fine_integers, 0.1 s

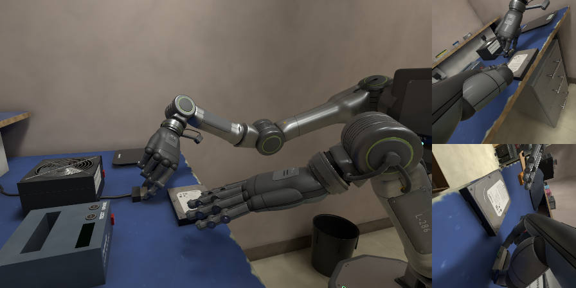R 904 -206 768, 57 1 -82, -1 100 0, 30, tips 17 22 148, 17 87 149, 7 54 75, -12 51 66, -26 50 61. L 722 52 776, 9 -14 -99, -81 57 -16, 54, tips 66 -108 81, 41 -173 112, 7 -187 116, -27 -175 112, -58 -146 99. Camera 920 376 1049, -31 -91 -27, -95 32 2
90412,-20623,76822,-95,25334,42,3037,1695,2236,14788,1661,8723,14879,731,5384,7480,-1183,5136,6629,-2607,4956,6070,72200,5157,77598,-14227,27704,-2658,5395,6561,-10811,8087,4089,-17294,11215,655,-18679,11648,-2733,-17519,11244,-5847,-14649,9876

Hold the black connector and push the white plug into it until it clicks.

90461,-20569,76776,-72,25313,42,1543,1695,3636,14588,1861,7323,14678,732,5345,7501,-1199,5170,6595,-2559,4954,6079,72209,5137,77591,-14225,27707,-2665,5308,6861,-10911,8187,4087,-17395,11131,653,-18693,11634,-2735,-17557,11176,-5865,-14695,9753
